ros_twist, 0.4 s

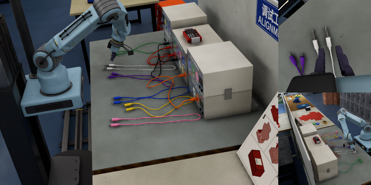R 365 179 56, -38 14 -92, 35 94 0, 24. Base. Camera 380 -1637 889, 5 86 -51, 99 -13 -11

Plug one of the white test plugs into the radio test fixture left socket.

twist: {linear: {x: -0.010, y: 0.013, z: -0.082}, angular: {x: 0.01, y: 0.00, z: 0.00}}
gripper: {position: 0.024}
cmd_vel: {linear: {x: 0.000, y: 0.000}, angular: {z: 0.000}}
